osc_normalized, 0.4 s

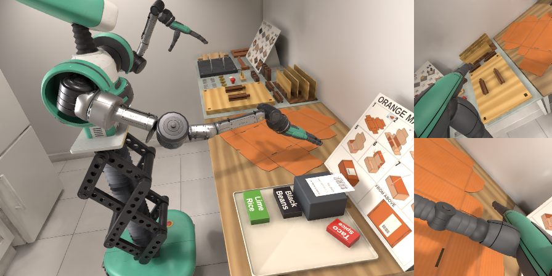R 696 -165 919, 0 0 -100, 98 21 0, 96, tips 122 1 32, 27 145 96, 4 153 102, -18 145 97, -39 125 83. L 341 382 1214, -3 0 -100, -100 -2 3, 96, tips 17 31 114, 26 -143 97, 4 -153 102, -17 -145 97, -39 -125 83. Base. Camera 375 -978 1549, 0 84 -54, 99 -8 -12

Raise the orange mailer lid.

[0.002, 0.002, -0.013, 0.000, 0.000, 0.000, -1.00, 0.000, 0.000, 0.000, 0.000, 0.000, 0.000, 0.000, 0.000, 0.000, 0.000, 0.000, 0.000, 0.000, 0.000, 0.000, 0.259, -0.272, -0.389, 0.002, 0.064, 0.065, -1.00, 0.000, 0.000, 0.000, 0.000, 0.000, 0.000, 0.000, 0.000, 0.000, 0.000, 0.000, 0.000, 0.000, 0.000, 0.000, 0.000, 0.000, 0.000]
